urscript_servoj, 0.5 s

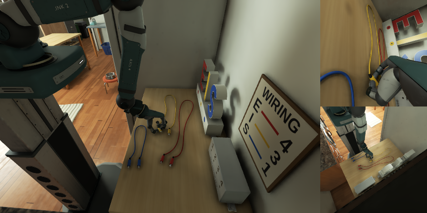R joints -6 72 124 -60 -39, 467 35 -1, 26 -35 -90, 81 59 0, 1, tips 18 35 105, 19 56 107, 7 45 63. Torso joints 869. Base. Camera 503 -454 541, -5 78 -62, 100 5 -3
servoj([-0.1072, 1.2495, 2.1709, -1.0488, -0.6760])
rq_move(253)
set_thumb([0.018, 0.035, 0.105])
set_index([0.019, 0.056, 0.107])
set_middle([0.007, 0.045, 0.063])
set_torso([0.869])
set_base([0.000, 0.000, 0.0000])

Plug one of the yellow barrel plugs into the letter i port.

servoj([-0.1099, 1.2236, 2.1938, -1.0529, -0.7046])
rq_move(255)
set_thumb([0.019, 0.049, 0.098])
set_index([0.021, 0.043, 0.099])
set_middle([0.007, 0.045, 0.064])
set_base([0.000, 0.000, 0.0002])
